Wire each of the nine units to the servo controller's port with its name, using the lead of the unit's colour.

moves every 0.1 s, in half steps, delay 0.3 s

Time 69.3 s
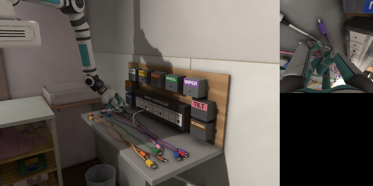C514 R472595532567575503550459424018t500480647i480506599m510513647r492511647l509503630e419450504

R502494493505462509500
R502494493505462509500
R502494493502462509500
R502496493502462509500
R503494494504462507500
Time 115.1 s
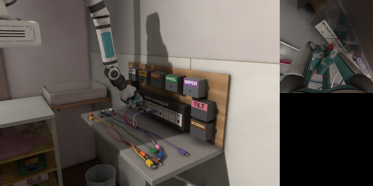C514 R495587527550581531552500415015t500490644i480506599m511516648r490514646l510503629e444438487

Rt500509493m499497500l496499502
Rm500496500l496499503
hold
hold
hold
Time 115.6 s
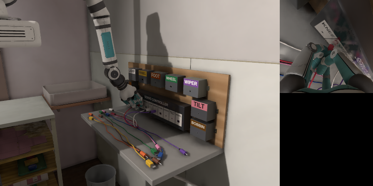C514 R495587527550581531552500415015t500492642i480506599m511517649r490515646l509503629e444438487

R499496499l500501502
R499496501
R500496503l501502502
R504496504l500502503
R507496505l498502503
R508496506m501495499l496501503
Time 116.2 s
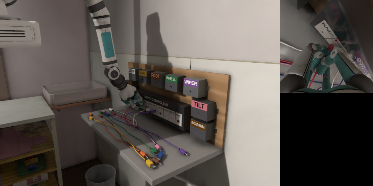C514 R495586527550581530552500415015t500492642i480506599m511517650r490515646l510503629e444438487

hold
hold
hold
R510498508
R514498509
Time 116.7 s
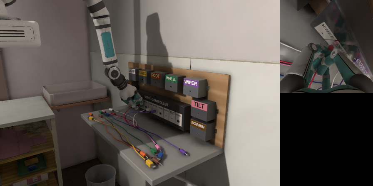C514 R495586528550581530552500414015t500494641i480506599m509518650r488515646l511504630e444438487

R518496514
R521496514
Rl498497499
Rr509493495l499498499
hold
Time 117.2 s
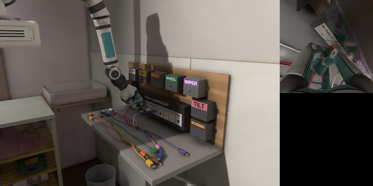C514 R496587528550581530552500414015t500495640i480506599m508519650r486515647l510505630e444439487

hold
R510494505
R504494502t500505497r509494495
R501494499
R499494496
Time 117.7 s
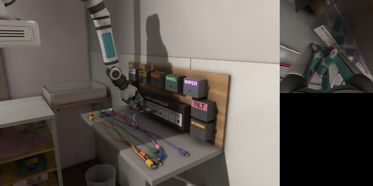C514 R496587529550581530552500414015t500495639i480506599m508519650r486514647l510504628e444439487

R499494496
R497496497
hold
hold
hold
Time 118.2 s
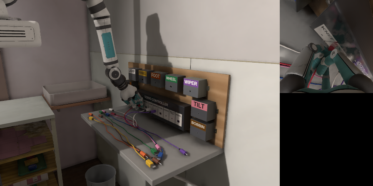C514 R496587528550581531552500414015t500494640i480506599m509519651r487515647l510503628e444439487

hold
hold
R497494497
hold
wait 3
Rt500486503m503494497r507495500
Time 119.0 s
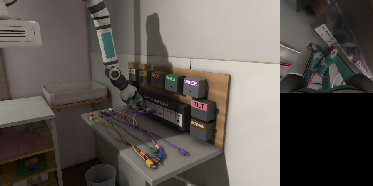C514 R495587528550581531552500415015t500494640i480506599m509519651r487515647l510503628e444438487

Rm504494497r508496499
Rt500486502r509496499
Rt500493500r510496498l500500501
Rt500502497r511494496
Rt500503500m502495498r512493495
hold
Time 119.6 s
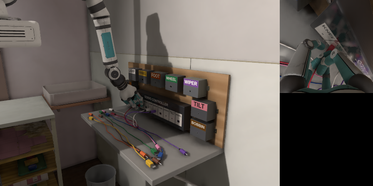C514 R495587528550581530552500414023t500480643i480506599m513518649r490513649l509503629e444438487

hold
hold
hold
R505484493
R506472483
R504462478501492499500t500498502r497501499
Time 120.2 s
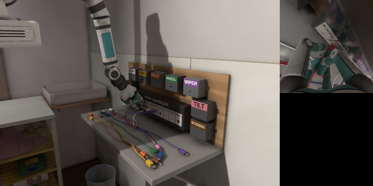C514 R495587528550581530552500414021t500483643i480506599m514518649r493513649l510503629e444438487

R494458478499482499500r490503500
R485468484499474499500t500498502r492502500
R489484491500482500500t500499501r499500499
Rt500499501
Rt500499501r502499500
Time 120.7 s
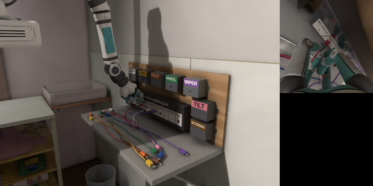C514 R495579524548581535559499420021t500481644i480506599m515514648r490512648l510503629e446430482

Rt500500501
R497496497500494500500t500500501
R494492497500488500500
R487490498500478497500
R479488500500468497500
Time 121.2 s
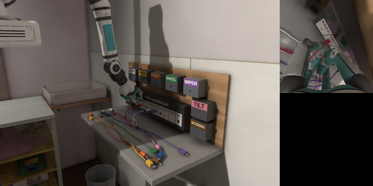C514 R494579524546581537564499423021t500480646i480506599m515514648r491512647l510503629e446429482

R474488502500464497500
R473490503500462497500
R473492503499462499500
R471492504499462499500
R473494506499462499500
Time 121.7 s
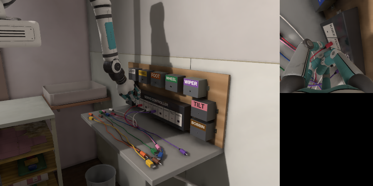C514 R489576525537580548581497442021t500480647i480506599m515514648r491511647l510503629e448427478

R473494506500462500500
R476494506501462499500
R474494507500462497500
R474496507499462499500
R474496507499462499500
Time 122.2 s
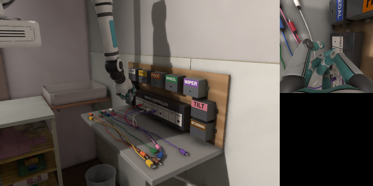C514 R481575527519580557597495474021t500480647i480506599m515514648r491511647l510503629e450426476

R474496507499462499500
R473496509500462497500
R471498507501462499500
R471498507500462500500
R474500507499462499500
